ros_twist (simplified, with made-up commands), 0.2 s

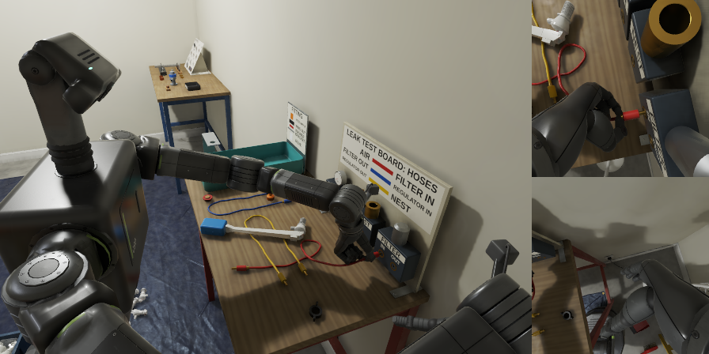R 571 -306 1053, -30 62 -72, 74 -32 -59, 96, tips 15 -12 123, 21 106 124, 4 106 125, -13 107 122, -28 104 102. L 643 2 906, 52 -44 -73, 27 -72 63, 0, tips 17 -41 105, 19 -50 108, 7 -45 62, -11 -44 55, -22 -42 50. Base. Camera 258 -570 1549, 15 85 -51, 98 -18 0

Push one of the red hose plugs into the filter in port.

right_twist: {linear: {x: 0.000, y: 0.000, z: 0.000}, angular: {x: 0.00, y: 0.00, z: 0.00}}
right_gripper: {position: 0.096}
right_thumb: {thumb_x: 0.000, thumb_y: 0.000, thumb_z: 0.000}
right_index: {index_x: 0.000, index_y: 0.000, index_z: 0.000}
right_middle: {middle_x: 0.000, middle_y: 0.000, middle_z: 0.000}
right_ring: {ring_x: 0.000, ring_y: 0.000, ring_z: 0.000}
right_little: {little_x: 0.000, little_y: 0.000, little_z: 0.000}
left_twist: {linear: {x: 0.006, y: 0.005, z: 0.000}, angular: {x: 0.00, y: 0.02, z: -0.01}}
left_gripper: {position: 0.000}
left_thumb: {thumb_x: 0.000, thumb_y: 0.000, thumb_z: 0.000}
left_index: {index_x: 0.000, index_y: 0.000, index_z: 0.000}
left_middle: {middle_x: 0.000, middle_y: 0.000, middle_z: 0.000}
left_ring: {ring_x: 0.000, ring_y: 0.000, ring_z: 0.000}
left_little: {little_x: 0.000, little_y: 0.000, little_z: 0.000}
cmd_vel: {linear: {x: 0.000, y: 0.000}, angular: {z: 0.00}}
